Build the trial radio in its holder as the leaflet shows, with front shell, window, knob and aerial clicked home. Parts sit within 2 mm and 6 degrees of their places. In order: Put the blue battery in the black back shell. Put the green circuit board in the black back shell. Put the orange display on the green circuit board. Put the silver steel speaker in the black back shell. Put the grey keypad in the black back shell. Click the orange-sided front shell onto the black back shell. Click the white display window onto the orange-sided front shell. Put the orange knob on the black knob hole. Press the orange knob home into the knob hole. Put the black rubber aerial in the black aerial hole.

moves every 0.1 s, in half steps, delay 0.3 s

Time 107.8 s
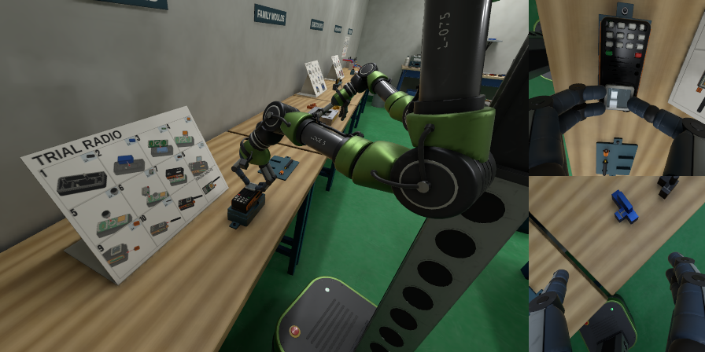C532 R586583521482588543592500539126t500425646i512574647m488574647e626547420 L500603400499600499410500544024t500521628i512479630m488479630e567542323

Lt500503502m500497501
Lt500503502i500498501
hold
hold
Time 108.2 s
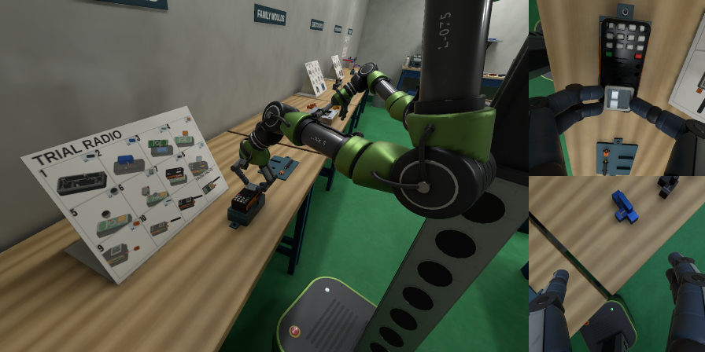C532 R586583521482588543592500539126t500425646i512574647m488574647e626547420 L500603399500600499410500544032t500525628i512475630m488476630e567542323

L502486499t500495500i500505500m500505500
L505474504501498502500t500495500
L515464524508494505500t500495500i500505500m500505500
L529464545515490509500t500499500i500501500m500501500
L537472562525486513500t500497499i500502499m500502499
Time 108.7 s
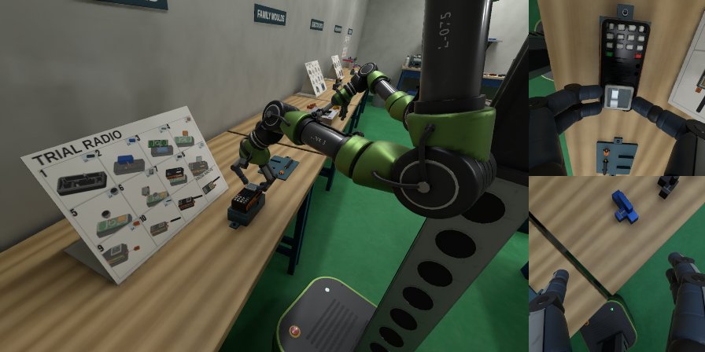C532 R586583521482588543592500539126t500425646i512574647m488574647e626547420 L501600400499600500410499543027t500522629i512478631m488478630e567542322

L541482564531484516500t500499500i500501500m500501500
L540490562536482515500t500497499i500502499m500502499
L540496562539482513500t500499501i500502501m500501501
L541498568540480507500t500499500i500501500m500501500
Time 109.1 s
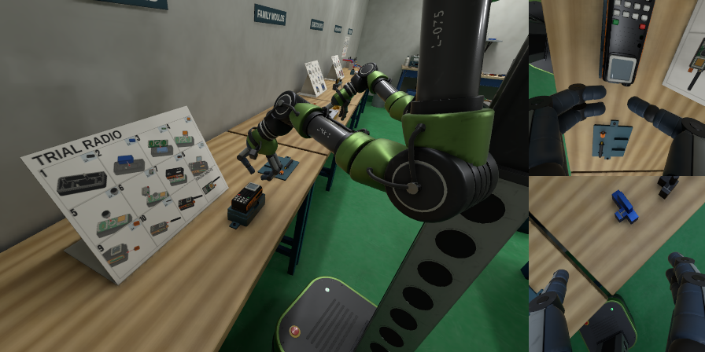C532 R586583521482588543592500539126t500425646i512574647m488574647e626547420 L505596409492599511408489536023t500520629i512480630m488480630e562541318

L545500578538478500500t500501501i500500501m500499501
L549502587524474489500m500501500
L550506594506472480500
L547510591487474475500m500501500
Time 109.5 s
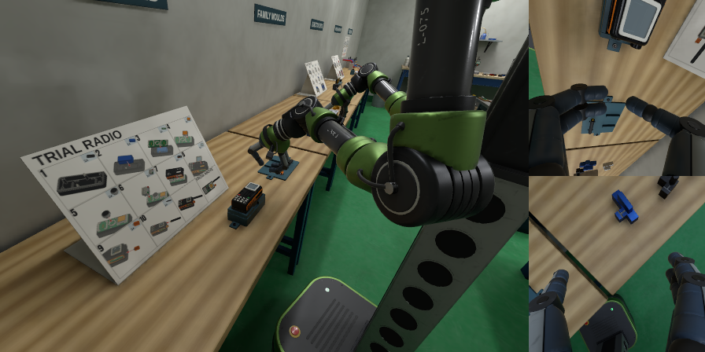C532 R586583521482588543592500539126t500425646i512574647m488574647e626547420 L512595421484594531405477521021t500519629i512481631m488481630e555541316

L541516583475476476500i500501500
L536522572465480479500
L534530564462480482500
L530542554464482485500
